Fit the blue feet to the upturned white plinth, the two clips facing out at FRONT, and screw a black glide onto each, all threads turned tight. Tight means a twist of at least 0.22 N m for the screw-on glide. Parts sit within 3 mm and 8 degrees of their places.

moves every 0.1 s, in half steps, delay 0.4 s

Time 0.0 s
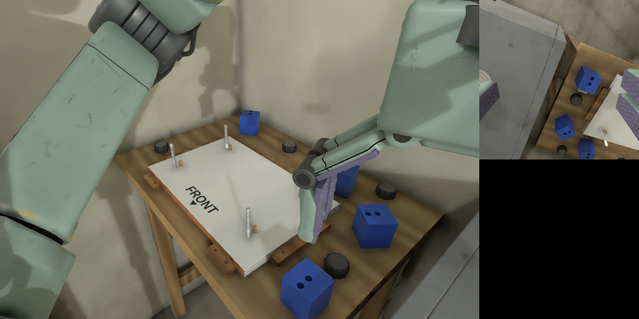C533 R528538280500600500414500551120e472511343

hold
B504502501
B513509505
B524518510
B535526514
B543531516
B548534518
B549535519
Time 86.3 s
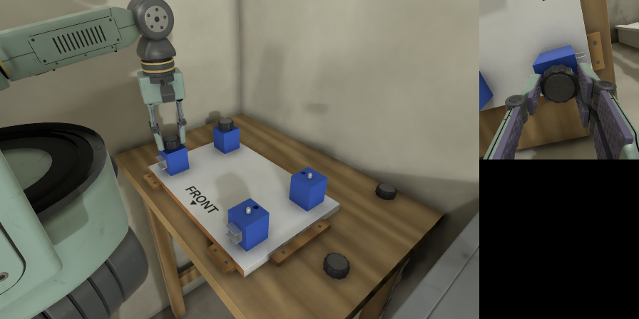C533 R459576393500600500404500473038e390530337

hold
hold
hold
R500502500500464500511
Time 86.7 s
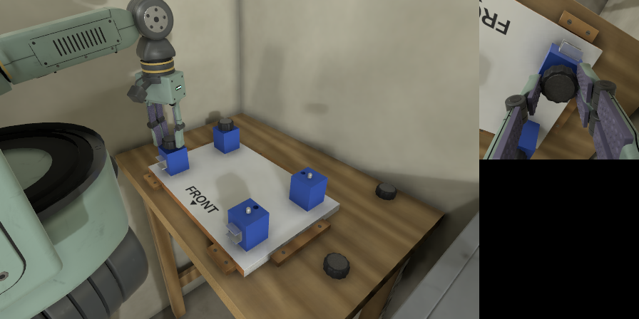C533 R459576393500600500412500547038e390533337

R500500500500426500500
R500500500500400500500
R501498502500386500500
R500498500500384500500
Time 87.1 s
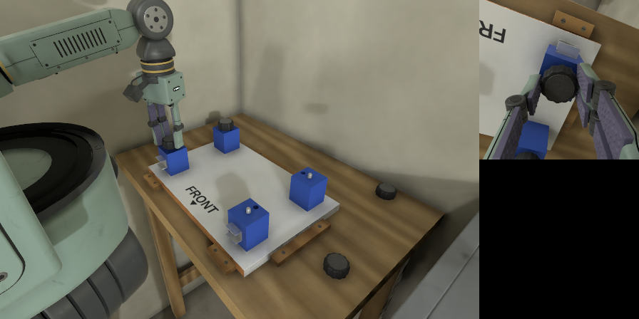C533 R459576393500600500416500554038e390533338

R498500501500382500500e503460486
R500500500500380500500
R500500500500380500500
R500500500500382500500
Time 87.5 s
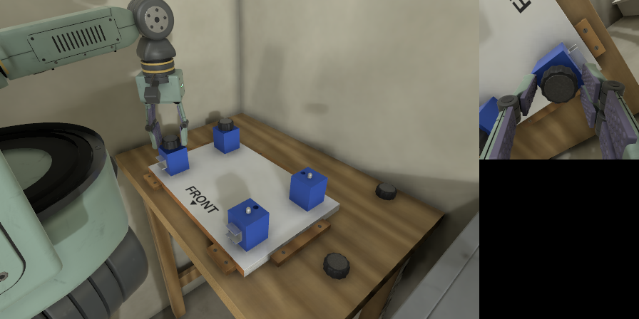C533 R459576393500600500401500488049e390529336

R500500500500380500500e500492496
R500498500502382499500e499500498
R500500500500380500500e498506501
R500500500500380500500e500500500
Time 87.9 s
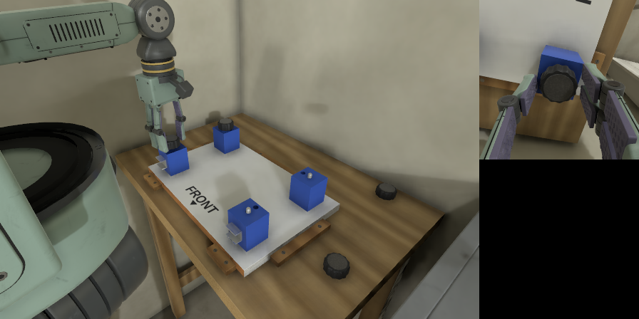C533 R459576393500600500446500416049e392520334

R501500502500380500500e499506503
R500500500500380500500
R500500500500382500500e500500500
R500500500501378502500e500500500
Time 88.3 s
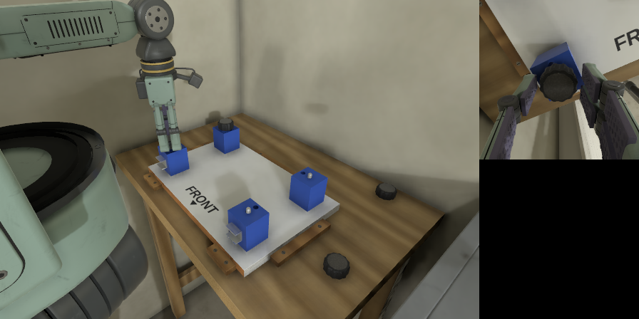C533 R459576393500600500531500405049e392518333

R500500500500378500500e498510504
R500500500500382500500e500498500
R500500500500382500500e500500500
R500500500500380500500e502498499
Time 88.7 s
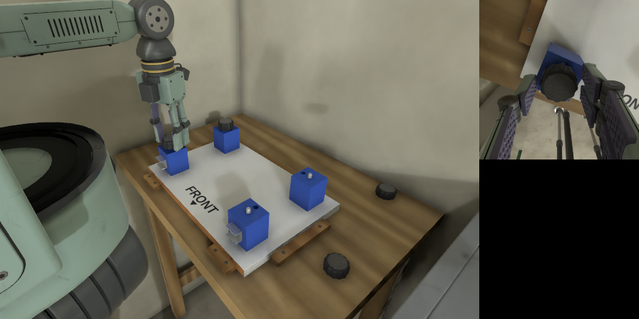C533 R459576393500600500593500464049e392518333

R500500500500380500500e498504501
R500500500500380500500e500500500
R500500500500382500500
R500500500500398500500e504484495
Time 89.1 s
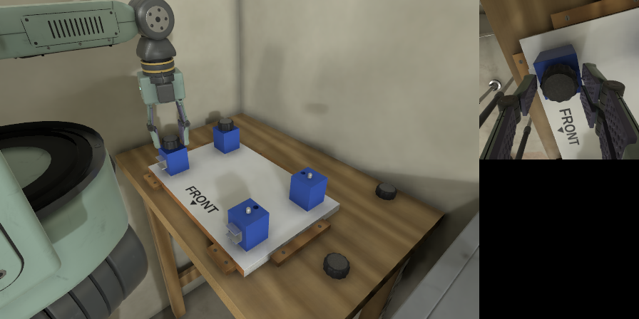C533 R459576394500600500591500540049e392518333

R500500500500420500483e497508502
R500500500500470500500
R500500500500524500500
R500500500500572500500
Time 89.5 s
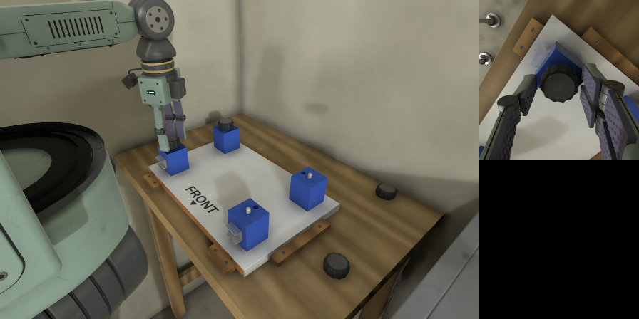C533 R459576394500600500516500599049e392517333

R500500500500604500500e494540513
R500500500500614500500
R500500500500618500500
R500500500500616500492
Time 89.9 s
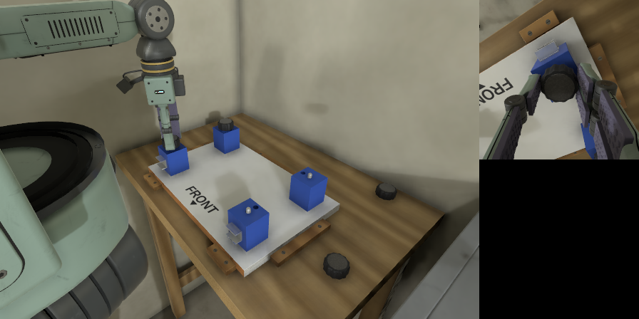C533 R459576393500600500485500599039e392519333

R500500500500618500500
R500500500500616500500e502502503
R500500500500618500500
R502500499500618500500e502492499
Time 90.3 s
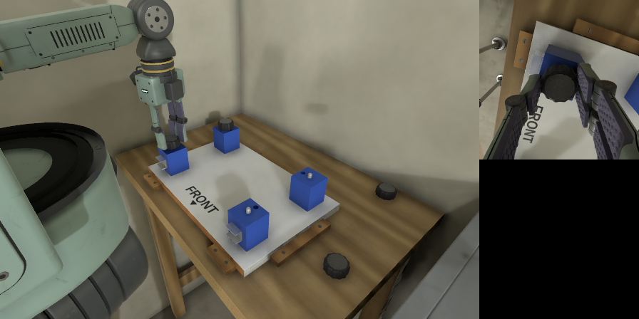C533 R459576394500600500565500576038e390527336

R502500499498618501500e503492501
R501500497500618500500
R499500498500618500500e500502500
R499500498498618501500e502492499
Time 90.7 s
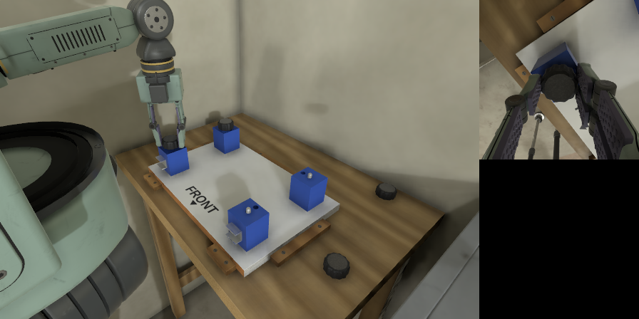C533 R459576394500600500600500499038e390530337

R501500497498616501500e501500502
R501500497500620500500e502494499
R499500498500618500500
R499500498500616500500e501502502
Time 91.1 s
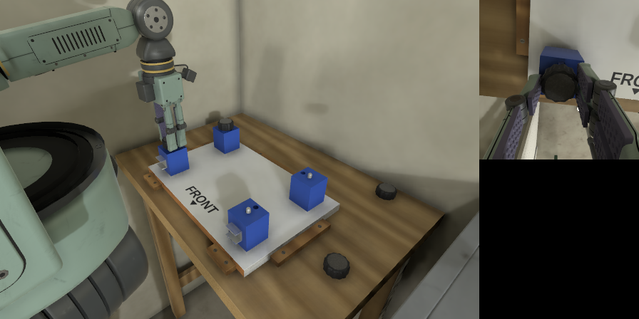C533 R459576394500600500563500422038e390530336

R499500498500616500500e502492499
R499500498500618500500
R499500498500618500500e502494499
R499500498500618500500
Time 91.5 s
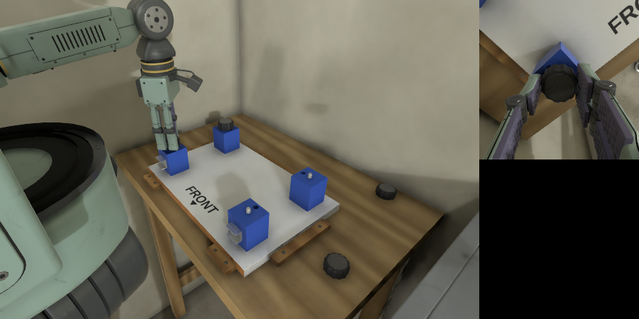C533 R459576394500600500481500402038e390530337

R499500498500616500500e499510503
R499500498500616500500e502492499
R499500498500612500500
R500500500500584500500e498506501
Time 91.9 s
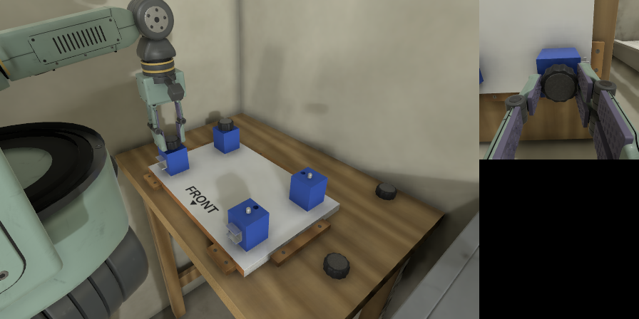C533 R459576394500600500413500452038e390529336

R500500500500540500511
R500500500500484500500
R500500500500436500500
R498500501500404500500
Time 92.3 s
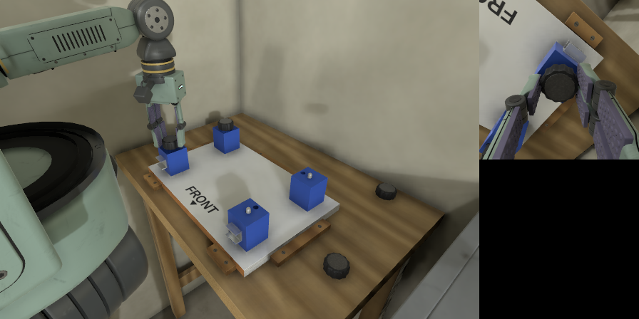C533 R459576393500600500406500535038e390530337

R500500500500388500500
R500500500500384500500
R500500500500380500500
R500500500500380500500e508456486
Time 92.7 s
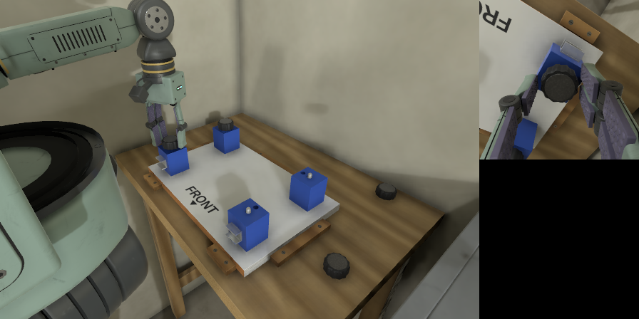C533 R459576393500600500405500530049e390529336

R500500500500380500500e503482493
R500498500500382500500
R500500500500378500500e499500498
R500500500501378502500e497504499
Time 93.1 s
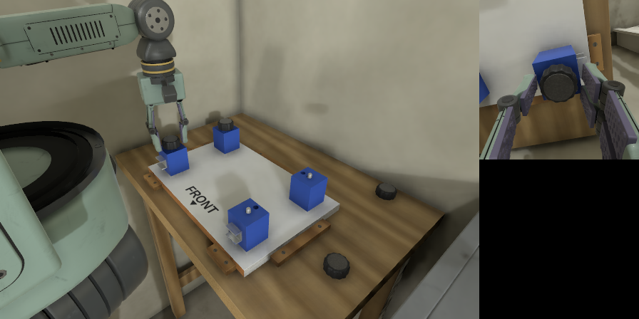C533 R459576394500600500415500448049e391522334

R500502500500380500500e498506501
R500500500500382500500e499500498
R500498500500380500500e498506501
R500500500500380500500e497504499
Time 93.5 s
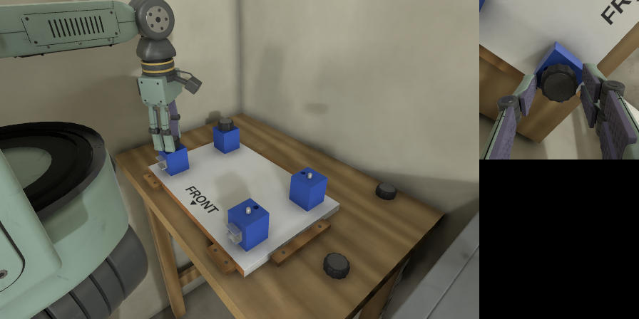C533 R459576393500600500487500401049e392518333

R500500500500382500500e501494497
R500500500500380500500e500498500
R500500500501378502500e500500500
R500500500500382500500e501502502
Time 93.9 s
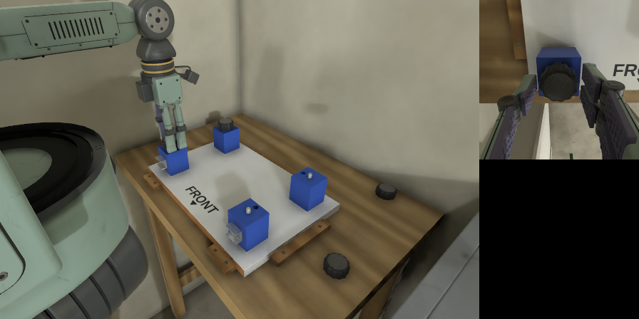C533 R459576393500600500570500428049e392519333

R500500500500380500500e503492498
R500500500500380500500e498504501
R500500500500380500500e500498500
R500500500500382500500e499506503
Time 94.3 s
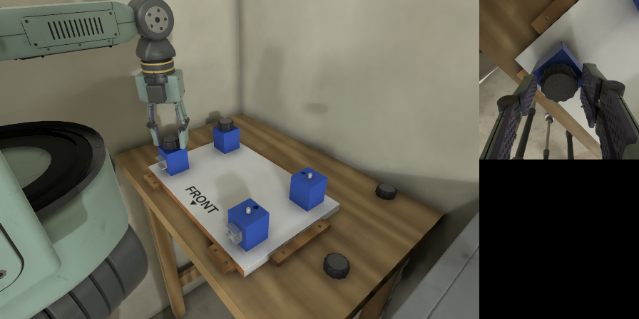C533 R459576393500600500600500508049e392519333

R500500500500380500500e502496499
R500500500500396500500
R500500500500418500500
R500500500500450500500
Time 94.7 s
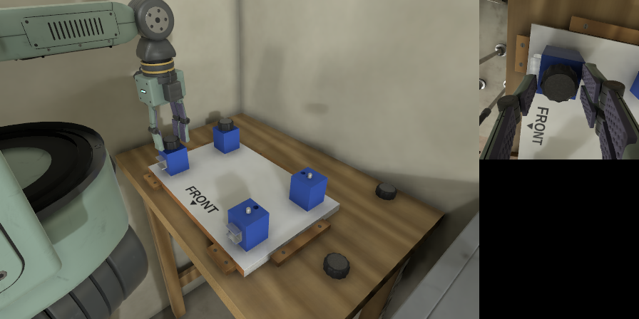C533 R459576393500600500565500576049e392518333

hold
hold
hold
R500500500500520500483
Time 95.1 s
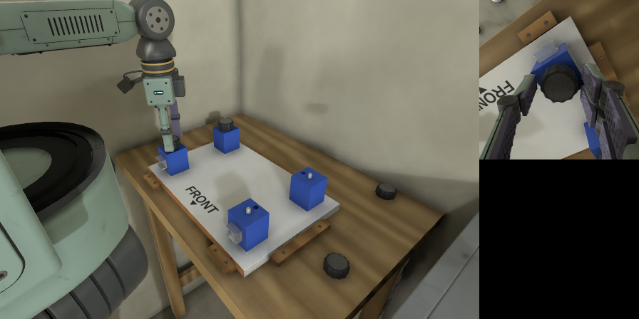C533 R459576394500600500484500599049e393515332

R500500500500542500500
R500500500500576500500e492532510
R500500500500602500500
R500500500500612500500
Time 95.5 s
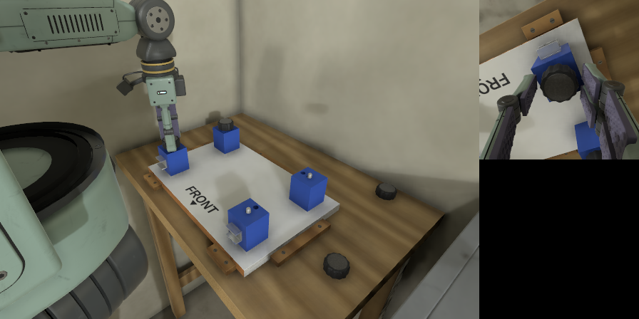C533 R459576394500600500476500597049e393514332

R500502500500618500500
R500502500500618500500
R500502500500616500492
R500502500500616500500
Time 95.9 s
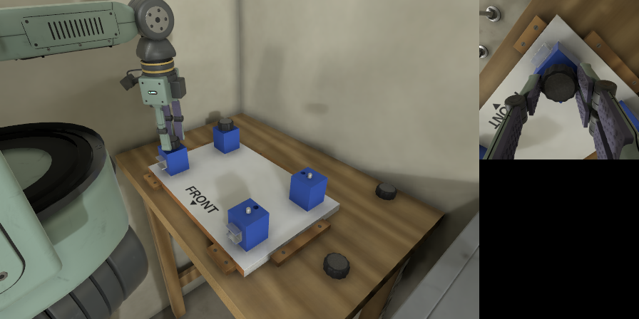C533 R459576393500600500527500596038e391520333

R500502500500616500500e500512504
R500502500500616500500e501502502
R500502500500620500500e501502502
R500502500500620500500e499498498
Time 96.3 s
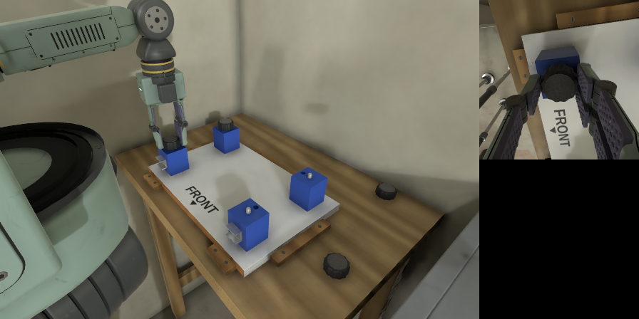C533 R459576393500600500586500550038e390527336

R500502500500618500500
R502502499500616500500e501502502
R502502499500618500500e501492497
R502502499500620500500
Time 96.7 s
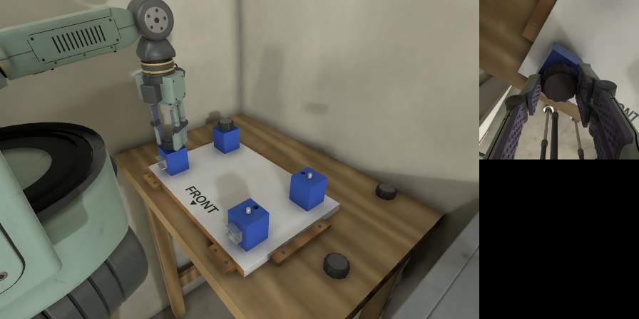C533 R459576394500600500590500457038e390529336

R499502498500620500500e501502502
R499502498500616500500e499498498
R499502498500616500500
R499502498500616500500e501494497
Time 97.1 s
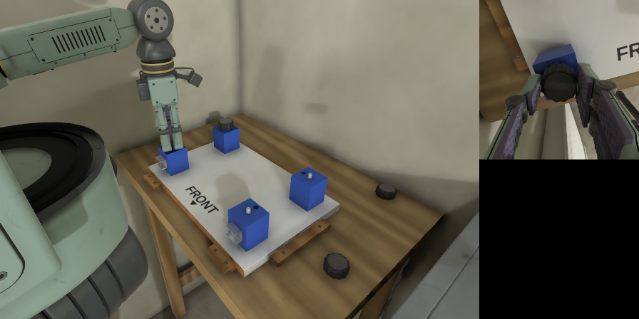C533 R459576394500600500525500403038e390529336

R499502498500618500500
R499502498500616500500e499510503
R499502498500618500500e498496497
R499502498500618500500
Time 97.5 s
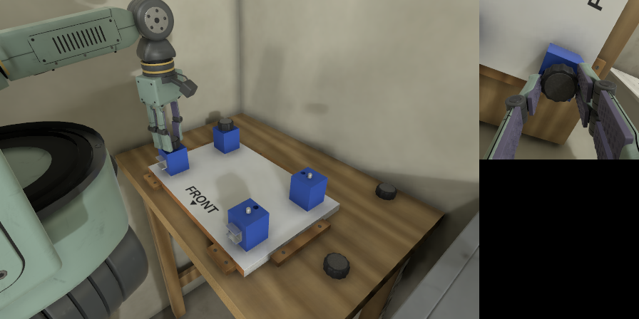C533 R459576394500600500442500419038e390531337

R499502498500612500500e500514504
R499502498500582500500
R499502498500540500511
R500502500500486500500
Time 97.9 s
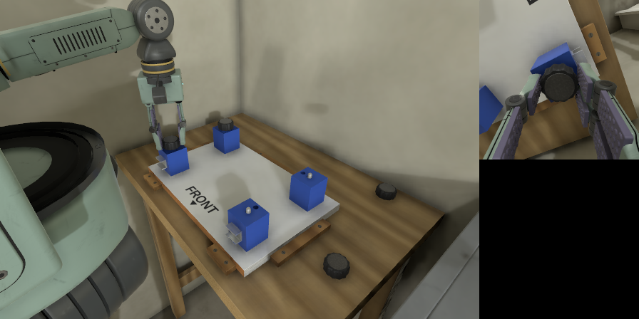C533 R459576394500600500400500493038e390530337

R500500500500438500500
R500498500500402500500
R500500500500386500500
R498500501500382500500
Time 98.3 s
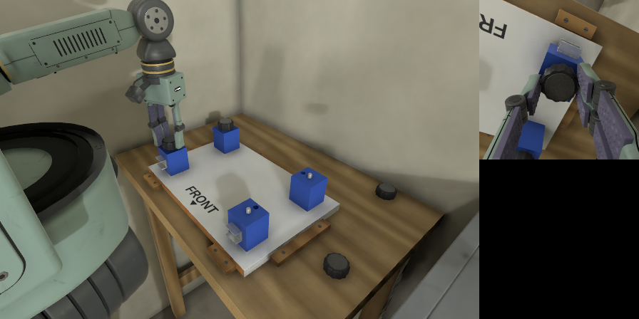C533 R459576393500600500413500550039e390532337

R500500500500382500500
R500500500500380500500
R500500500500380500500e508456486
R500498500500378500500e503480493
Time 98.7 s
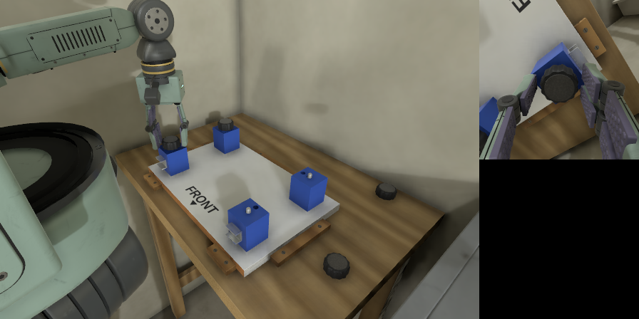C533 R459576393500600500401500489049e390528336

R500498500500380500500e501494497
R500500500502378499500e499500498
R500500500500382500500e499498498
R500500500500380500500e501500502
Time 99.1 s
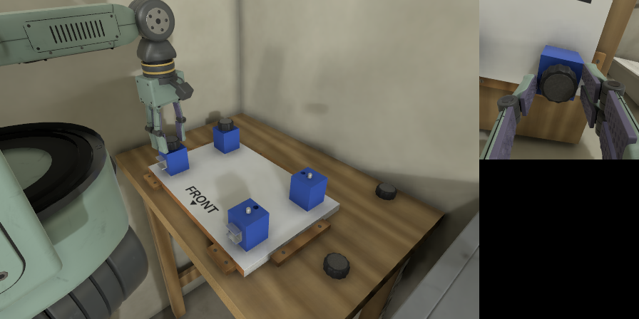C533 R459577393500600500446500416049e392520333

R500500500500382500500e500502500
R500500500500380500500e501494497
R500500500500380500500e500500500
R500500500500380500500e500500500
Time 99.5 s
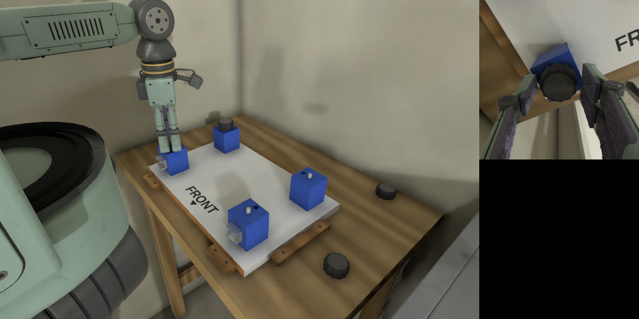C533 R459576393500600500532500405049e392519333

R500502500500382500500e498506501
R500500500500380500500e502494499
R500500500500380500500e498504501
R500500500500382500500e500500500
